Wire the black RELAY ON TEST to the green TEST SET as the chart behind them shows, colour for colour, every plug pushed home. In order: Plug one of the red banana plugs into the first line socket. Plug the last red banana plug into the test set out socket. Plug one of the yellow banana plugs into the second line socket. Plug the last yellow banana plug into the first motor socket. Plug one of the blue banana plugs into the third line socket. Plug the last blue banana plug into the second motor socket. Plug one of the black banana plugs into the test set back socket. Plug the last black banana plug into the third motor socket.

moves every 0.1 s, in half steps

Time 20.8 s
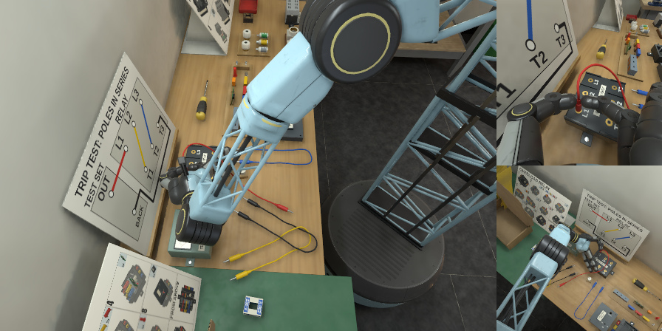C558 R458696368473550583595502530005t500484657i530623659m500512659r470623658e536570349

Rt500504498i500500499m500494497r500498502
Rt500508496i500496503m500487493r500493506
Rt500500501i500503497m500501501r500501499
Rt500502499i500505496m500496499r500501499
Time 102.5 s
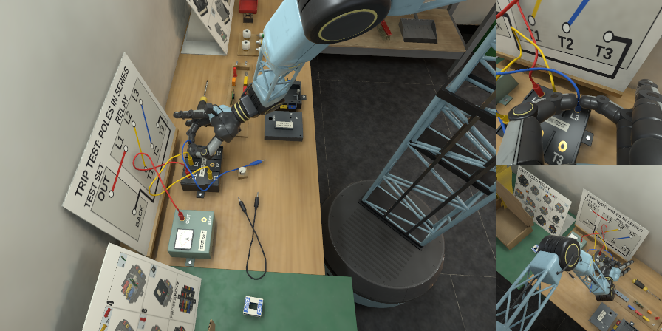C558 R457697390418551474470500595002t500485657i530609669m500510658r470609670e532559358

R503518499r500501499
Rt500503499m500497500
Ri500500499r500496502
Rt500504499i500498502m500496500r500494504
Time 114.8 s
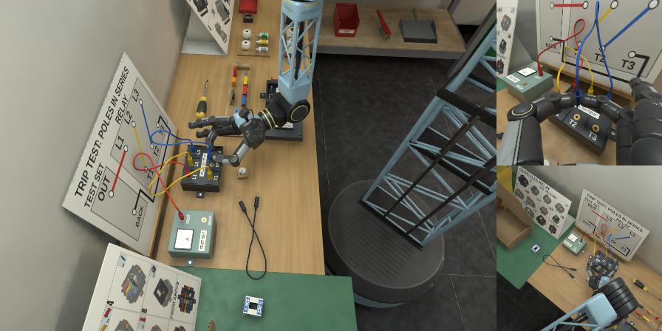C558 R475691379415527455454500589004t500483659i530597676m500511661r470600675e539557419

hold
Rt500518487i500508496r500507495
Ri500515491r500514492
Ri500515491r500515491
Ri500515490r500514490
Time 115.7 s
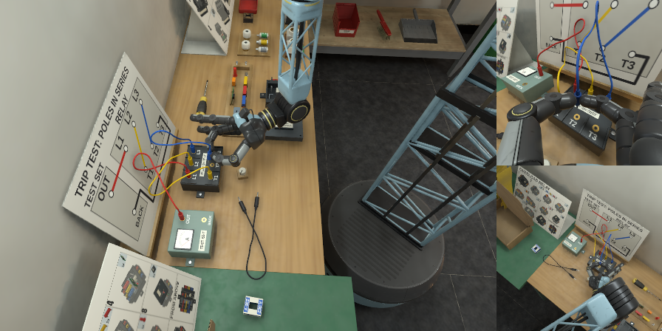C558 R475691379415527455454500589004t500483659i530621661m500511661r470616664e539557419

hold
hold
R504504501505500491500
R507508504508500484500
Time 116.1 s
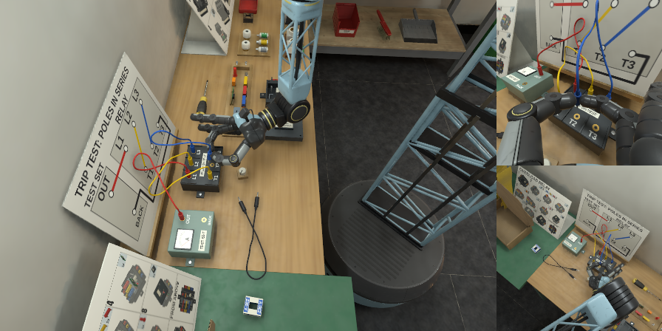C558 R475692379415529456454500589004t500483659i530622659m500511661r470622659e539556418

R509508505508500482500
R507508504508500484500
hold
hold
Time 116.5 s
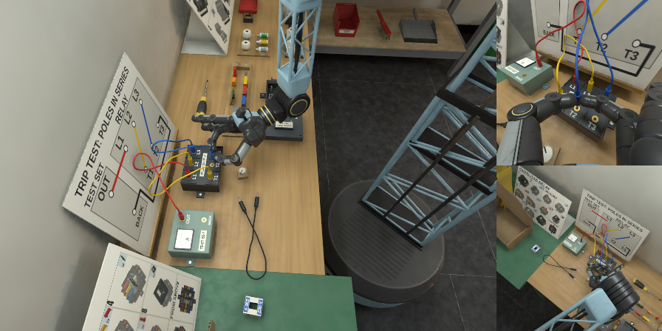C558 R477693380419540457454501589004t500483659i530622659m500511661r470623659e537550416

hold
hold
hold
hold
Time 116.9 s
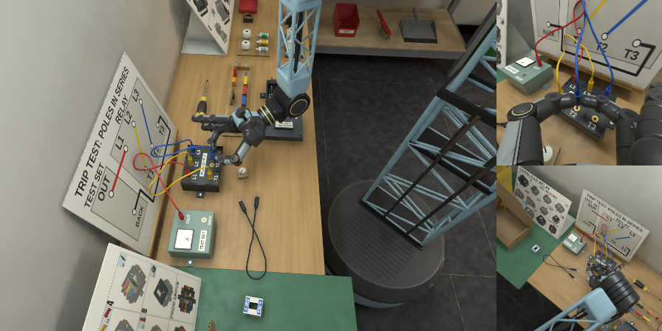C558 R477693380419540457454501589004t500483659i530622659m500511661r470623659e537550416

hold
hold
hold
R501502498t500506497m500486492r500502498
R501506498501500498500t500509495i500501499m500489494r500500499
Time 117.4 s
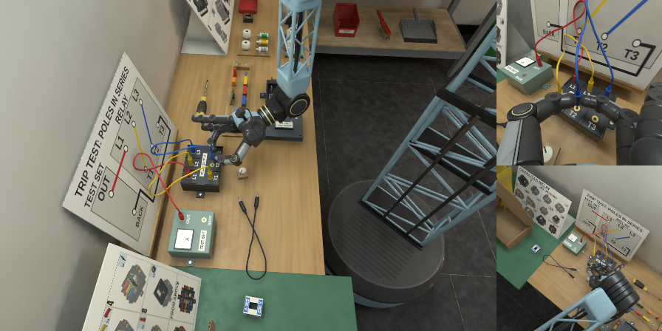C558 R476693380419540457454501589004t500483659i530622659m500510661r470623659e537550416

R499508497t500515491i500497502m500480487r500496503
R496510499t500520487i500493505m500474481r500493505
R498512499i500492506r500494505
R500514500i500495504r500496503
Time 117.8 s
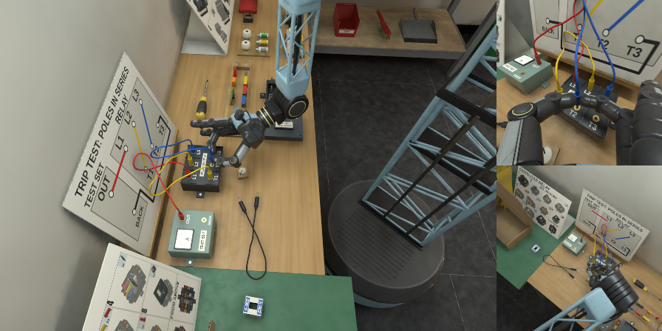C558 R476696379419541457454501589004t500483660i530611668m500511661r470612668e537552416

R502516501i500498501r500498502
R502516501r500497502
R503518499i500499500
Ri500495503
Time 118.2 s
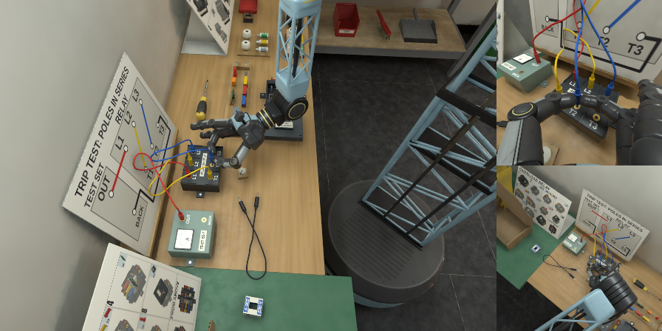C558 R476697379419541457454501589004t500483660i530608669m500511661r470607671e537554416

Ri500493504
hold
Ri500495502
Ri500496502
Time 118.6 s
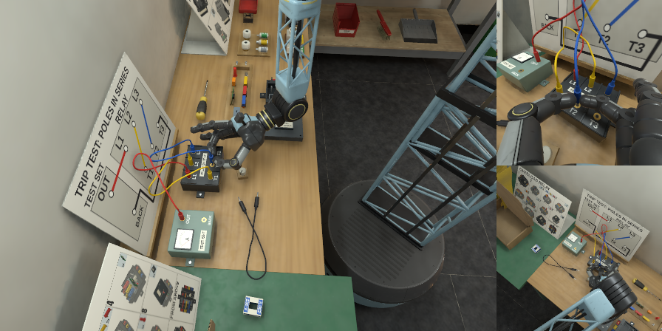C558 R476698379419541457454501589004t500483660i530601673m500510661r470606672e537555416

Ri500496502m500474482
Ri500495502
R502502501
R502494501
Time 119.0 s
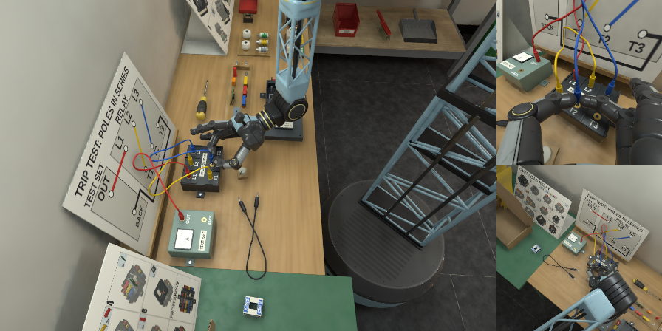C558 R476698379419541457454501589004t500483660i530596676m500510661r470606672e537554416

R500488500
R500488500
hold
hold
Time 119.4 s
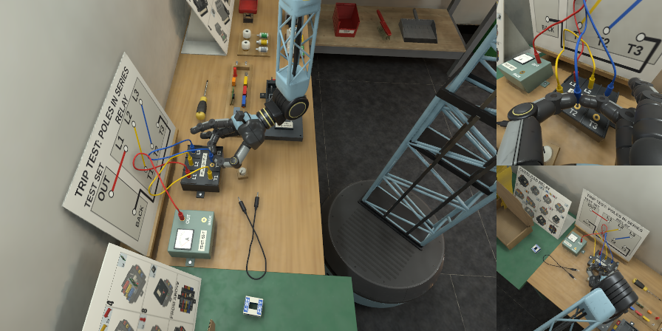C558 R476696380419541458454501589004t500483660i530595676m500510661r470606672e537553416

hold
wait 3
R500502500493500502500
R500504500488500504500
R500508500
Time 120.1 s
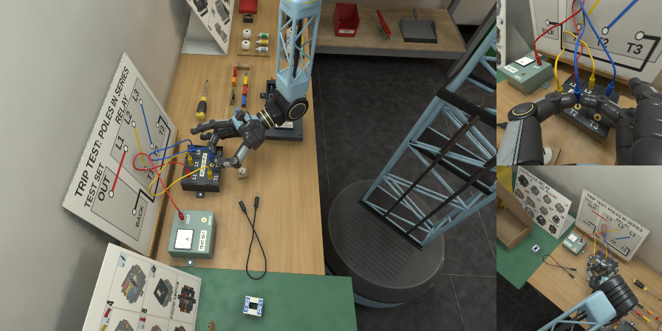C558 R476697380419538456454505589004t500483660i530595676m500510661r470606672e538555417

R498508499
R497512497
R501514498
R502516501
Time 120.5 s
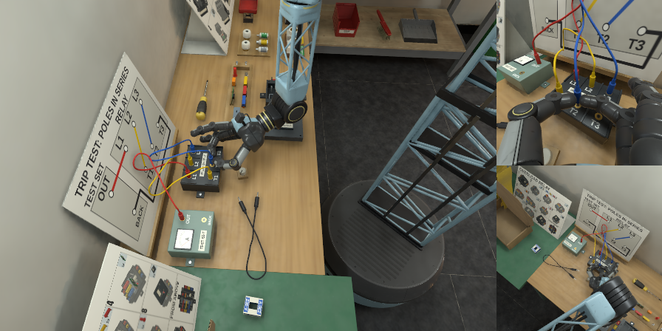C558 R476699379419537455454505588004t500483660i530595676m500510661r470606672e539558417

R500514500
R500512500
hold
hold
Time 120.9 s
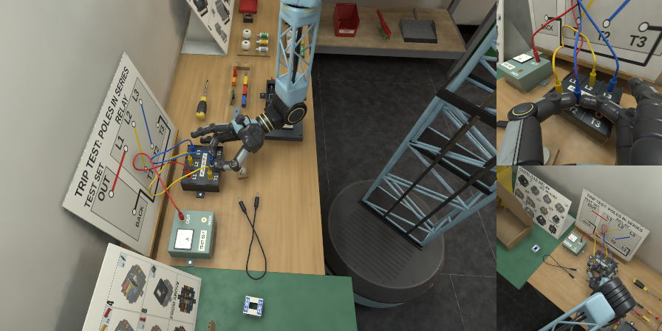C558 R476701379419537455454505588004t500483660i530595676m500510661r470606672e539560417

hold
hold
Rt500517488m500478486r500501499
R500500500t500508495m500490495
Rt500499500m500499500r500501500
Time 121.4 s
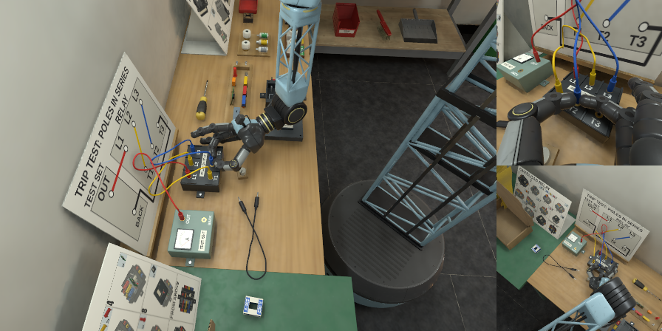C558 R476701379419537455454505589004t500483660i530595676m500510661r470603673e539560417

Rm500501500
R500498500t500499500
R501496498t500498500m500502500
R501488498t500497500i500502499m500503500
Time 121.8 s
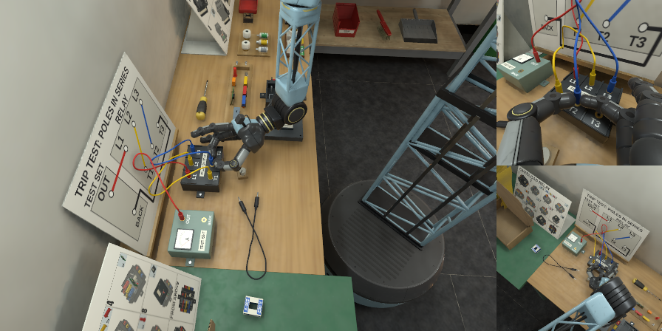C558 R476700379419537455454505589006t500481660i530595676m500511661r470606671e539560417

R499480497t500497499i500513493m500505500r500509494
R495474496t500500498i500517491r500513490
R492474493i500516490
R492484491t500502499i500515489r500509492
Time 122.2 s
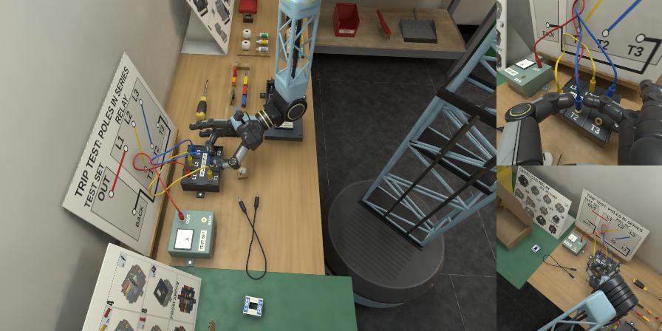C558 R475696378419537455454505589012t500480659i530612667m500516661r470617663e538555417

R492492493i500513490m500500499r500508494
R495498496i500509494
Ri500505496r500503497
Ri500502498r500501499
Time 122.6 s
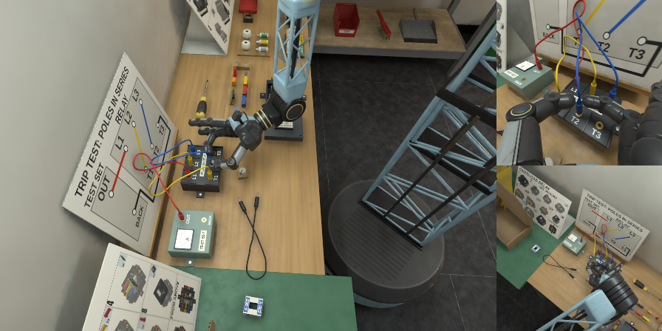C558 R474695377419537455454505588010t500482658i530623658m500515660r470623658e538554417

hold
Rt500502499i500502499m500499500
Rt500501499
Rt500504498i500498502m500494497r500497503
Rt500501500i500499500m500499500r500500501
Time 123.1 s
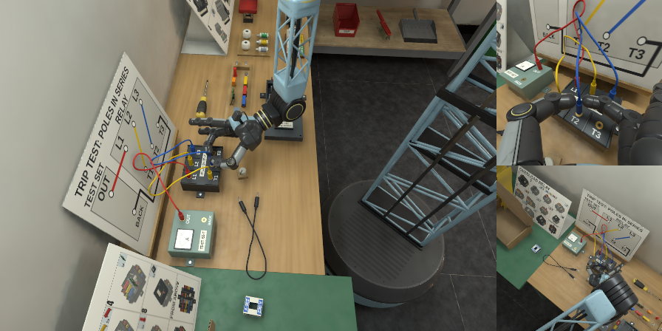C558 R474695378419537455454505589007t500483657i530625657m500514659r470624657e538554417

Rt500501500m500499500
Rt500505498i500497503m500493497r500498502
Rt500500501i500502499m500500501r500501499
Rt500501500i500501500m500499500r500501499
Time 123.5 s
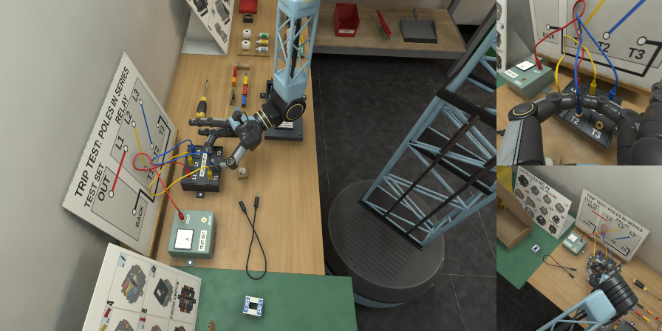C558 R474695378419537455454505589002t500485657i530623658m500511658r470623659e538554417

Rt500503498i500497503m500495498r500498502
Rt500502499i500494505m500496499r500495504
Rt500502499i500493506r500494505
R500502500t500503499i500493506m500496498r500494505
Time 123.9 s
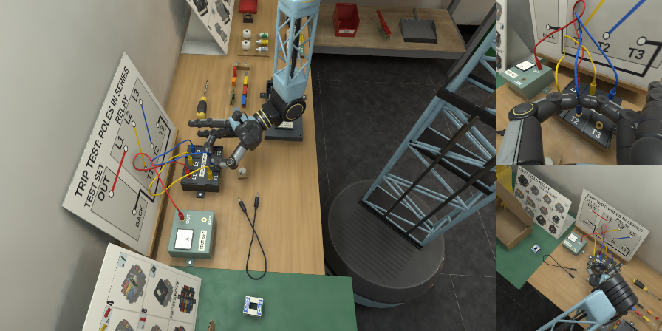C558 R474695378419537455454505589001t500485657i530619662m500510659r470617664e538554417

R500504500i500492506m500497499r500496503
R501508498t500502499i500496503m500498499r500498501
R501512498t500501500i500500499m500499500r500501499
R502516501i500506496
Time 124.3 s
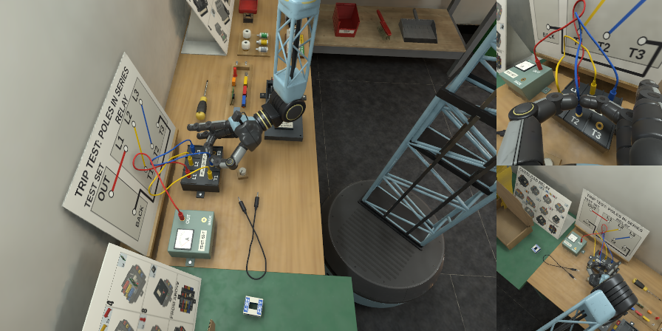C558 R474695377419537455454505588001t500486657i530610669m500510659r470613667e538555416

R502522501i500507494r500501499
R502526501i500508493m500500501r500501499
R503526499t500500501i500508494r500502498
Rr500503497
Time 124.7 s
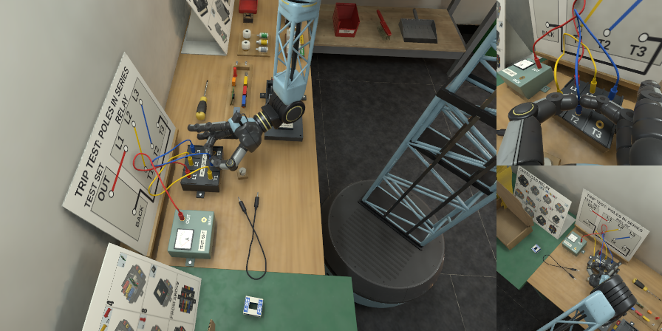C558 R474697378418537455454505588001t500486656i530614666m500511659r470614665e538557416

Rt500501501m500499500r500502499
Ri500502498r500499501
Rm500498500r500496503
Ri500499500r500498501
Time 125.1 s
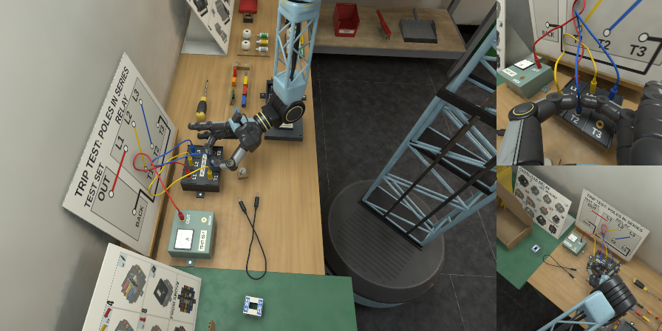C558 R474697378418537455454505588001t500486656i530616665m500511659r470615665e538557416

Ri500501499m500498499r500497502
Rr500497502
hold
Ri500505496
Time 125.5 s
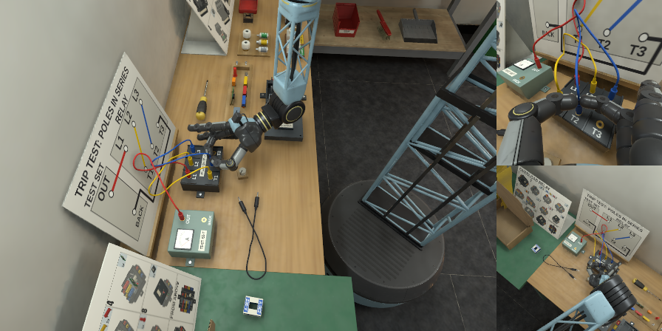C558 R474697377418537455454505588001t500486656i530613667m500511659r470611667e538557416

R502512501t500499501m500501500r500502498
R500508500t500494502i500505496m500507501r500509493
R500504500t500490502i500512490m500511501r500513490
R501502498t500490502
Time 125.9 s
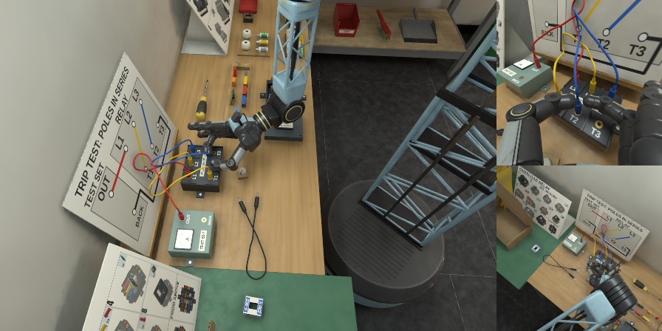C558 R473697378419538455454505589013t500481657i530619662m500518660r470621660e538556416

R501500498t500490503i500509492r500506495
Rt500496500
Rt500499500
hold
hold
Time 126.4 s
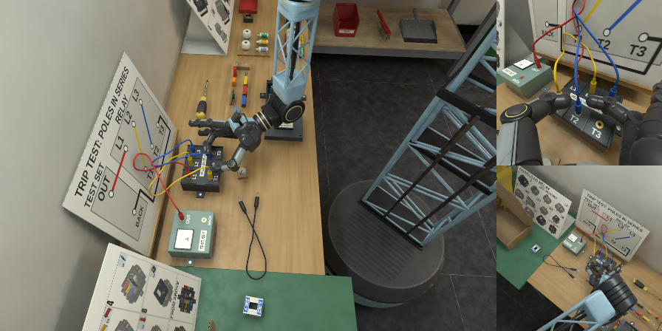C558 R473697378419537455454505589023t500475658i530625657m500522660r470624657e538556416

hold
R518490508
R538482517
R557476517
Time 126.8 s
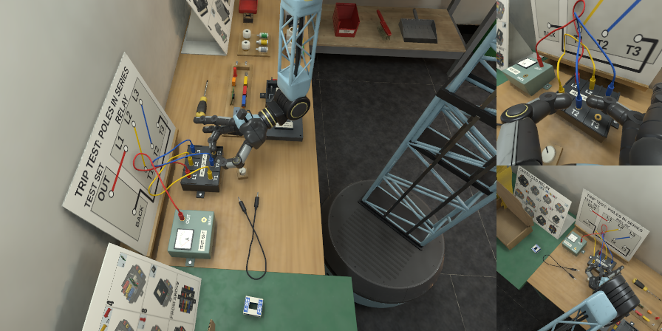C558 R479695380419538456454505589023t500476658i530625657m500522660r470624657e538554418

R565472507
R571460497501498496500
R567448489503494491500
R548438484510490482500e491396495
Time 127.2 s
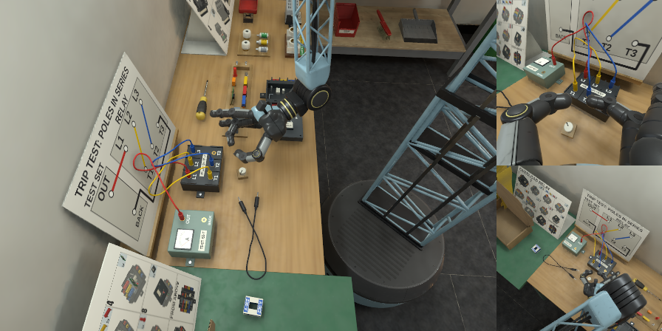C558 R493686379421542455452505588023t500476658i530625657m500522660r470624657e538544421

R525436483515486475500e489374475
R511434480518484470500e490362454
R508444475522482465500
R511456468529478459500
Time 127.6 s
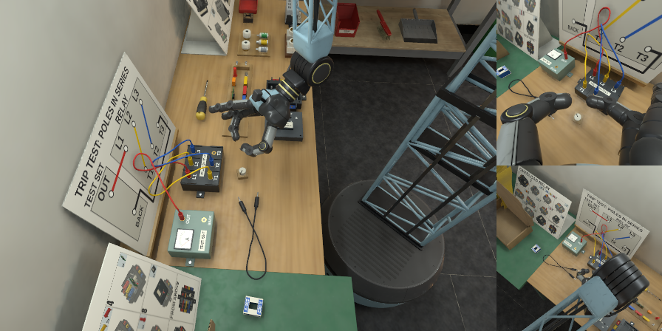C558 R496675375437564455444504583023t500476658i530625657m500522660r470624657e536518413

R512466464536474455500
R513476462542470457500
R512482458548466459500
R515488455555464464500
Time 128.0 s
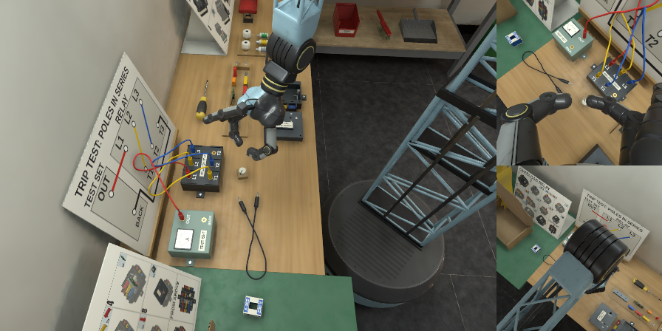C558 R500671368468589467429500570023t500476658i530625657m500522660r470624657e537496392

R516492453560462467500e507448361
R517500451562464472500e506470358
R514504452565464478500e506492369
R518514453565464482500e505516373
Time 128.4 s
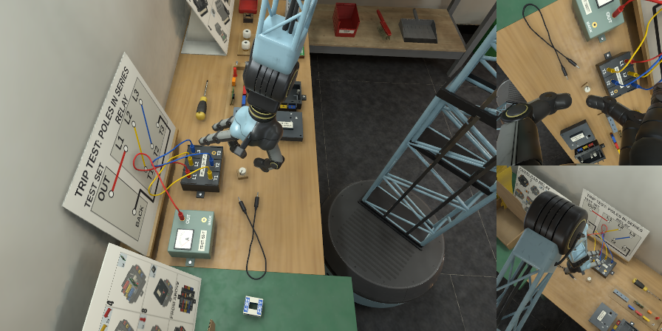C558 R504671359489599502412489547023t500476658i530625657m500522660r470624657e538490366

R519522451565466484500e506540365
R518540453563468488500e506570352
R517556455560472491500
R513568468549478493500
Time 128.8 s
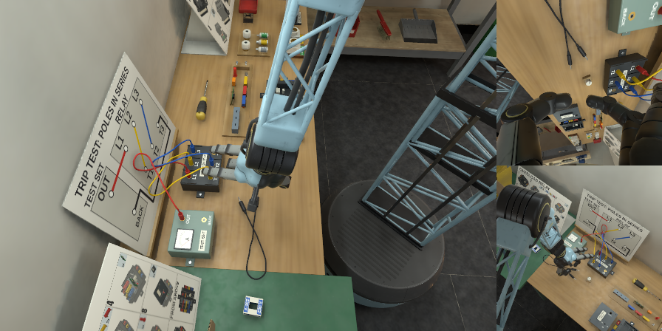C558 R508680352492592539404483521023t500476658i530625657m500522660r470624657e539501339

R507574479533486496500
R504576489522490499500e501600448
R505576491515492499500e503590461
R503568492511494499500e505578468
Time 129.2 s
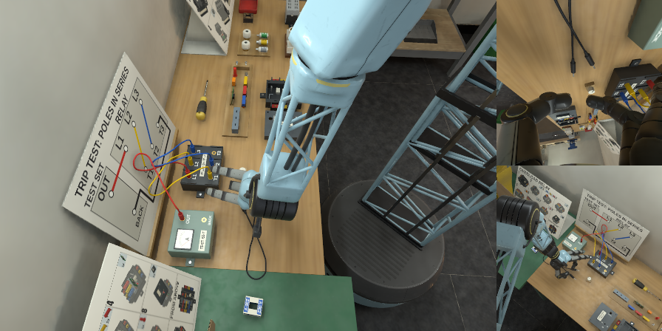C558 R509695350492585552402483513023t500476658i530625657m500522660r470624657e539521326

R503556492509496499500e504568476
R501534496
hold
R500502500
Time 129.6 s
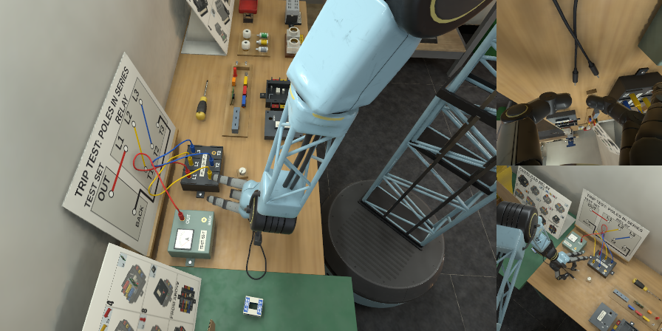C558 R509701349492584554402483511023t500476658i530625657m500522660r470624657e540531323

hold
hold
hold
hold
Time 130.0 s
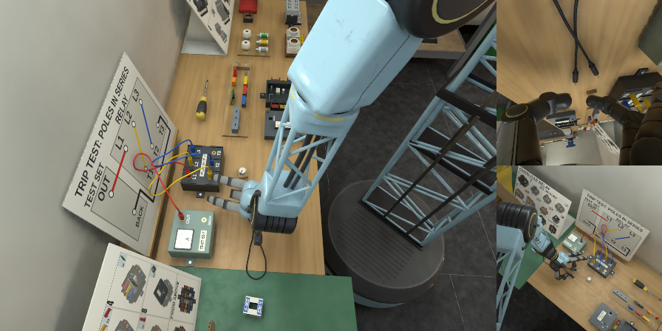C558 R509701349491584554402483511023t500476658i530625657m500522660r470624657e540531323

R502526501500496500500
R501552503500492500500
R503562503
R499550502499496502500
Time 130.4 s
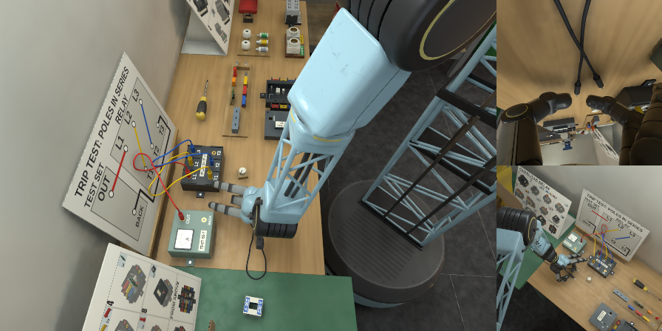C558 R509710349490584554402483507023t500476658i530625657m500522660r470624657e541539322

R501538503e503536499
R502530501
R498516499
hold
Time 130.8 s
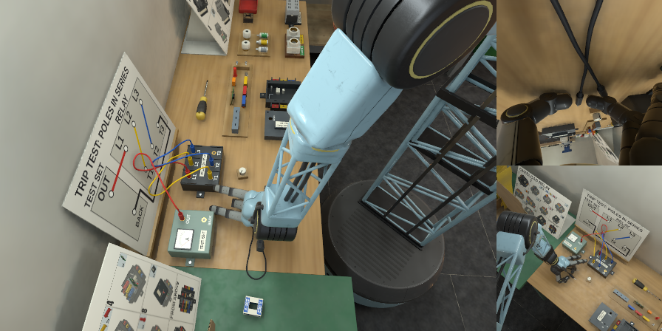C558 R509715350489584554402483507022t500476657i530625657m500522660r470624657e541545322

R500504500500500500500
hold
hold
Rt500501501m500498500
R501500503t500504501m500495500
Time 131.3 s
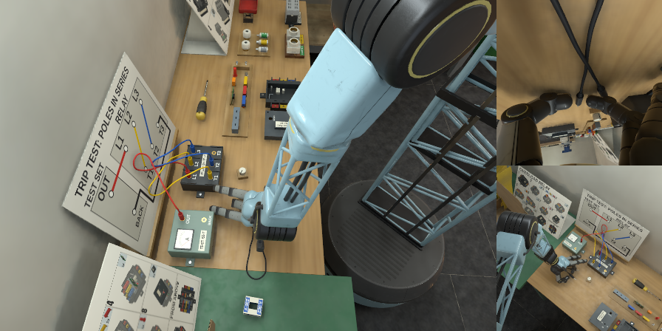C558 R509715350489584554402483507021t500477657i530625657m500521660r470624657e541545322

hold
Rt500504501m500495500
Rt500503500m500495500
Rt500503500m500495500
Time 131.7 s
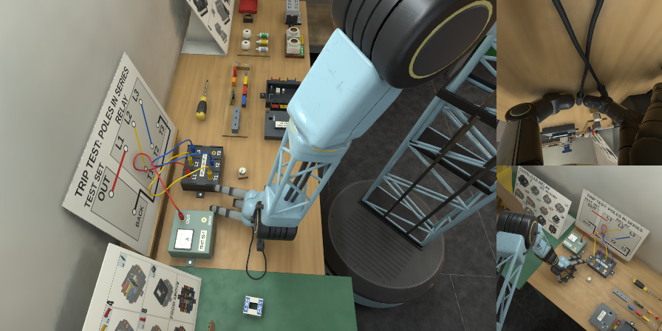C558 R510715350489584554402483507011t500481658i530625657m500515660r470624657e541544322

Rt500503500m500495500
Rt500504500m500501500
Rt500504500m500502500
Rt500500499i500499501m500497499
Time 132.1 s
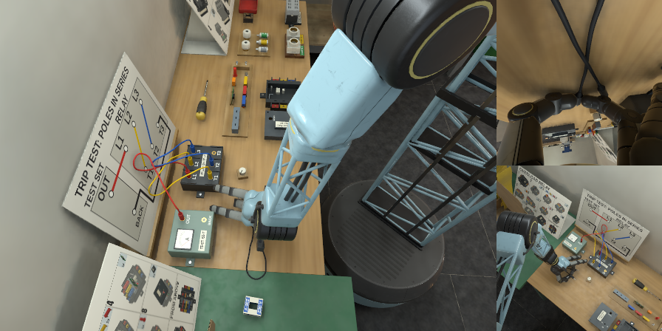C558 R510715350489584554402483507006t500484658i530625657m500514660r470624657e541545322

Rt500501498i500496504m500493497r500496503
Rt500505496i500493506m500486493r500494505
Rt500512493i500493506m500480488r500492506
Rt500513492i500492506m500480487r500492506
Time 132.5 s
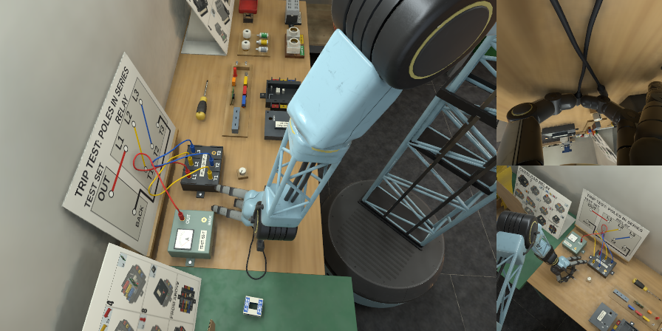C558 R510715350489584554402483507005t500483658i530619662m500512660r470619661e541545322

Rt500509494i500492506m500485491r500492506
Rt500507495i500492506m500489494r500492505
Ri500492505r500492505
Ri500492505r500492505
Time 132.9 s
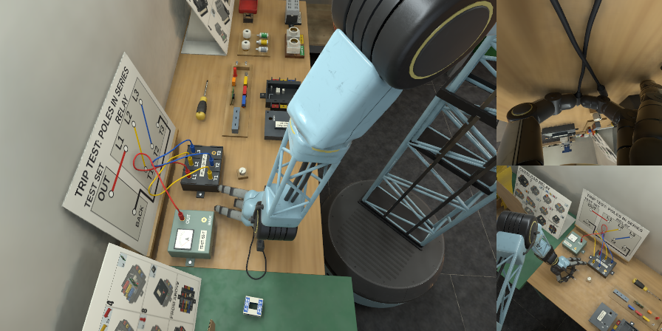C558 R509715350489584554402482507005t500483658i530610669m500512660r470612666e541544321

Rt500509495i500493504m500486492r500492505
Rt500511493i500492504m500483489r500492505
Rm500482489r500492505
R500498500t500513492i500493504m500479487r500493504
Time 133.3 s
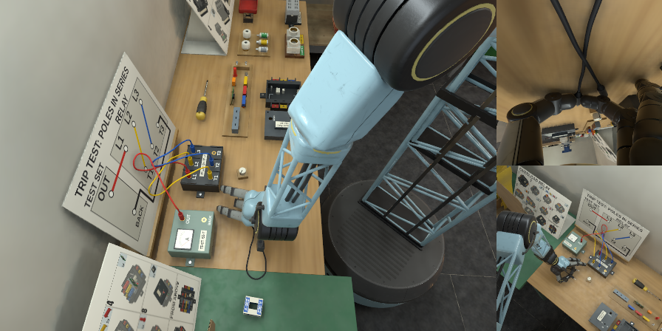C558 R509715350488584554402482507005t500483658i530604672m500512660r470604671e541544321

R500496500t500514491i500492504m500477485r500493504
R500488500t500515490m500476484r500493504
R500478500t500517489m500475483
R500454500i500495502
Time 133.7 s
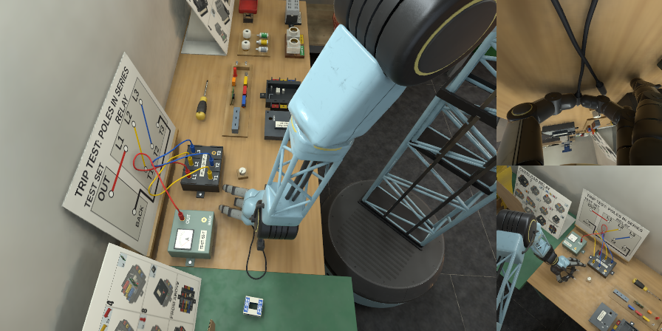C558 R509713350489584554402482507005t500483658i530597675m500512660r470596676e541542321

R500426500t500514492i500496502m500479487r500497501
R504396501497504501500t500511494i500495502m500483491r500497501e500394506
R509378505497508503500t500512493i500498501m500481489r500498500e500376519
R515370507494516506500t500514491m500479486r500501500
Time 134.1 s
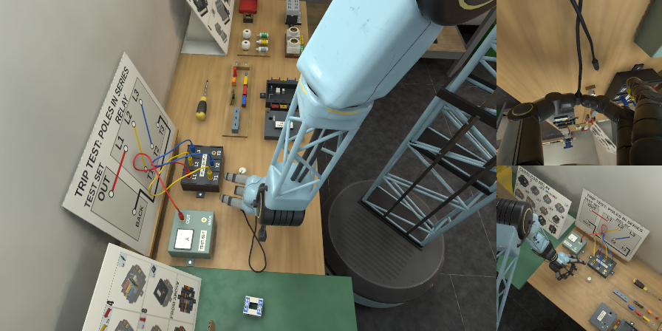C558 R510694350488584552402481509005t500484659i530593677m500512661r470592677e541522321

R517370506489522507500t500516489i500501499m500476483
R524376504486530510500t500517489m500474482
R528378503484536511500e525366544
R532382500480542514500i500501500e529372552
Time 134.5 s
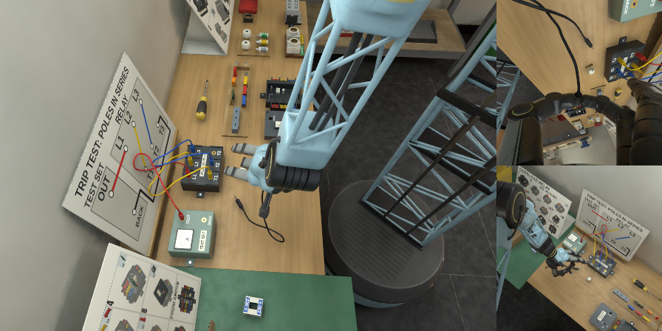C558 R515668351491588546408475529004t500484659i530593676m500512661r470594677e546494326

R530384498478548516500
R530386491478554516500
R530386485477556513500
R529386478477558513500e550386578
